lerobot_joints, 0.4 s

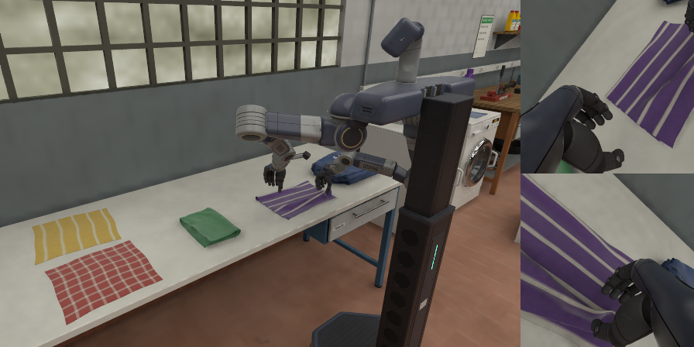R joints 85 11 -109 101 -9 -63 33, 452 -133 848, 2 -1 -100, 100 -5 2, 38, tips 16 22 124, 21 74 125, 4 75 125, -13 75 121, -27 76 109. L joints 58 96 -126 117 32 -31 71, 435 180 963, 3 -1 -100, -91 42 -3, 44, tips 15 -17 124, 21 -76 125, 4 -76 125, -12 -77 122, -28 -78 109. Torso joints 671. Base. Camera -590 1082 1611, 72 -57 -40, -62 -79 0
{"right_j1.pos": 84.7, "right_j2.pos": 11.0, "right_j3.pos": -109.2, "right_j4.pos": 100.5, "right_j5.pos": -9.5, "right_j6.pos": -63.5, "right_j7.pos": 32.5, "right_grip.pos": 39, "right_thumb_x.pos": 15.5, "right_thumb_y.pos": 21.6, "right_thumb_z.pos": 124.2, "right_index_x.pos": 21.0, "right_index_y.pos": 73.7, "right_index_z.pos": 125.1, "right_middle_x.pos": 4.0, "right_middle_y.pos": 74.8, "right_middle_z.pos": 125.0, "right_ring_x.pos": -12.8, "right_ring_y.pos": 74.9, "right_ring_z.pos": 121.4, "right_little_x.pos": -27.4, "right_little_y.pos": 76.5, "right_little_z.pos": 109.4, "left_j1.pos": 57.9, "left_j2.pos": 95.5, "left_j3.pos": -125.5, "left_j4.pos": 116.8, "left_j5.pos": 31.7, "left_j6.pos": -31.4, "left_j7.pos": 71.1, "left_grip.pos": 46, "left_thumb_x.pos": 14.8, "left_thumb_y.pos": -17.2, "left_thumb_z.pos": 124.3, "left_index_x.pos": 20.7, "left_index_y.pos": -76.0, "left_index_z.pos": 125.3, "left_middle_x.pos": 3.8, "left_middle_y.pos": -76.2, "left_middle_z.pos": 125.4, "left_ring_x.pos": -12.5, "left_ring_y.pos": -76.7, "left_ring_z.pos": 121.8, "left_little_x.pos": -27.7, "left_little_y.pos": -78.4, "left_little_z.pos": 109.5, "t1.pos": 670.9, "forward.pos": 0.0, "left.pos": 0.0, "turn_left.pos": 0.0}

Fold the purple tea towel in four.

{"right_j1.pos": 84.5, "right_j2.pos": 11.4, "right_j3.pos": -110.0, "right_j4.pos": 96.8, "right_j5.pos": -10.1, "right_j6.pos": -59.9, "right_j7.pos": 34.3, "right_grip.pos": 40, "right_thumb_x.pos": 14.5, "right_thumb_y.pos": 20.0, "right_thumb_z.pos": 124.1, "right_index_x.pos": 21.0, "right_index_y.pos": 73.4, "right_index_z.pos": 125.2, "right_middle_x.pos": 3.9, "right_middle_y.pos": 74.0, "right_middle_z.pos": 125.1, "right_ring_x.pos": -12.8, "right_ring_y.pos": 74.7, "right_ring_z.pos": 121.4, "right_little_x.pos": -27.3, "right_little_y.pos": 76.5, "right_little_z.pos": 109.4, "left_j1.pos": 57.9, "left_j2.pos": 95.5, "left_j3.pos": -125.5, "left_j4.pos": 116.8, "left_j5.pos": 31.7, "left_j6.pos": -31.4, "left_j7.pos": 71.1, "left_grip.pos": 46, "left_thumb_x.pos": 14.9, "left_thumb_y.pos": -16.7, "left_thumb_z.pos": 124.3, "left_index_x.pos": 20.7, "left_index_y.pos": -76.1, "left_index_z.pos": 125.3, "left_middle_x.pos": 3.8, "left_middle_y.pos": -76.3, "left_middle_z.pos": 125.3, "left_ring_x.pos": -12.5, "left_ring_y.pos": -76.9, "left_ring_z.pos": 121.8, "left_little_x.pos": -27.7, "left_little_y.pos": -78.6, "left_little_z.pos": 109.5, "t1.pos": 670.9, "forward.pos": 0.1, "left.pos": 0.0, "turn_left.pos": 0.0}
